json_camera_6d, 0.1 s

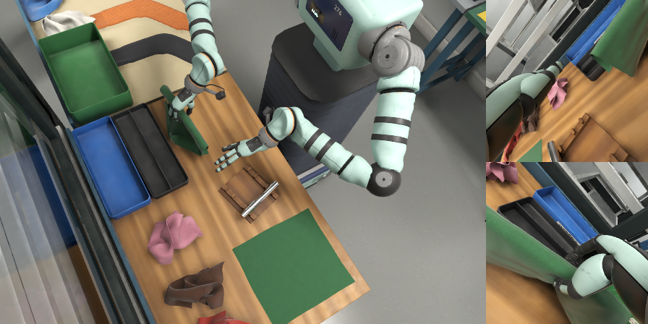R -186 -143 1171, -7 43 90, -85 44 -27, 12, tips 12 29 103, 17 54 105, 4 53 104. L -9 -6 1128, -26 47 84, 83 -33 44, 24, tips 47 -87 63, 22 -121 81, 4 -126 89. Base. Camera 1938, 8 -40 -91
{"right": {"position": [-0.186, -0.143, 1.171], "rotation": [0.516, 0.786, -0.339, -0.854, 0.442, -0.274], "gripper": 0.012, "thumb": [0.012, 0.029, 0.103], "index": [0.017, 0.054, 0.105], "middle": [0.004, 0.053, 0.104]}, "left": {"position": [-0.009, -0.006, 1.128], "rotation": [-0.490, -0.816, 0.308, 0.833, -0.333, 0.442], "gripper": 0.024, "thumb": [0.047, -0.087, 0.063], "index": [0.022, -0.121, 0.081], "middle": [0.004, -0.126, 0.089]}, "base": [0.000, 0.000, 0.000]}

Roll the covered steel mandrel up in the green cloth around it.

{"right": {"position": [-0.184, -0.149, 1.158], "rotation": [0.502, 0.789, -0.354, -0.862, 0.427, -0.271], "gripper": 0.000, "thumb": [0.015, 0.048, 0.095], "index": [0.017, 0.040, 0.100], "middle": [0.004, 0.047, 0.102]}, "left": {"position": [-0.009, -0.006, 1.128], "rotation": [-0.490, -0.816, 0.308, 0.833, -0.333, 0.443], "gripper": 0.024, "thumb": [0.046, -0.087, 0.063], "index": [0.023, -0.120, 0.082], "middle": [0.004, -0.129, 0.086]}, "base": [0.000, 0.000, 0.000]}
